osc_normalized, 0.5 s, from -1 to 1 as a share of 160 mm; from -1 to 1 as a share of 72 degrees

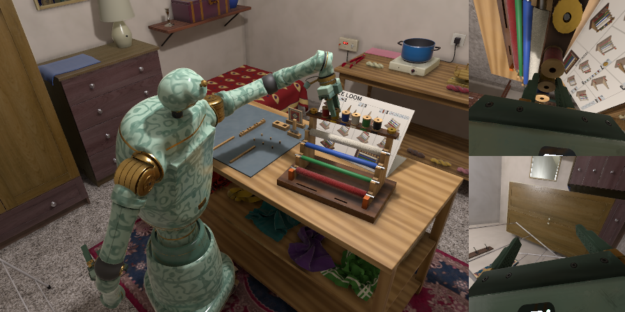R -229 -271 667, -79 45 41, -14 52 -85, 110. L 558 440 1082, 34 -7 -94, 21 98 0, 31. Base. Camera 798 -874 1767, -40 73 -56, 90 44 -7

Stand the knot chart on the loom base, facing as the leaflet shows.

[0.000, 0.000, 0.000, 0.000, 0.000, 0.000, -1.00, 0.001, 0.000, 0.105, 0.000, -0.001, -0.003, 0.24, 0.000, 0.000, 0.000]
